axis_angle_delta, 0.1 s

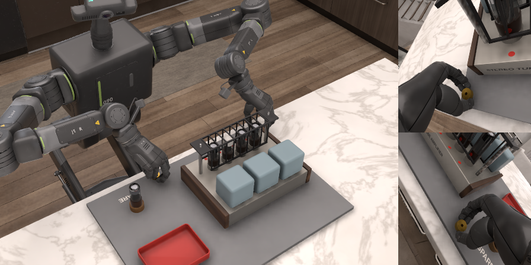R 422 -92 28, -1 0 -100, 92 40 -1, 23, tips 14 27 125, 24 65 126, 7 63 125, -10 43 56, -22 42 51. L 461 278 29, -1 0 -100, -87 -48 1, 22, tips 15 -27 125, 23 -63 126, 6 -64 125, -10 -43 56, -22 -42 50. Base. Camera 1252 -612 1076, -57 47 -67, 64 77 -1

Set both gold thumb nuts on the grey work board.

right position: 0.0 0.0 1.0; rotation: 0.49 -0.87 -0.04 0.1; gripper: 3.3; thumb: 0.0 -0.6 0.0; index: 0.0 0.7 0.0; middle: 0.0 0.9 0.0; ring: 0.0 -0.2 0.4; little: 0.0 -0.1 0.3
left position: 0.0 0.0 2.4; rotation: 0.01 -0.98 0.17 0.1; gripper: 3.3; thumb: 0.0 0.7 0.0; index: 0.0 -0.8 0.0; middle: 0.0 -0.8 0.0; ring: 0.0 0.0 0.3; little: 0.1 0.2 0.3
base: 0.0 0.0 0.0
